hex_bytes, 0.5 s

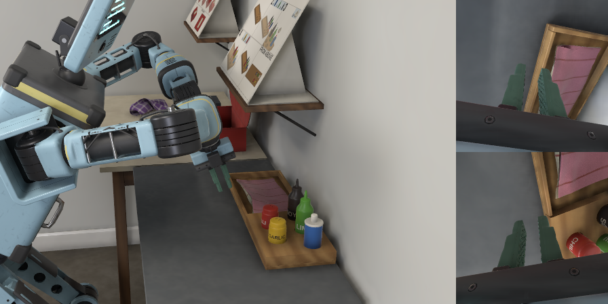R -4 687 1558, 32 94 6, 93 -33 17, 17. L -45 687 1777, 33 94 7, 93 -34 16, 18. Base. Camera 798, 0 35 93, 100 -1 0

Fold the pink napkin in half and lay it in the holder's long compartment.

80969F5F199C80A8065D27FB6945E999E7FE8045C1800800800
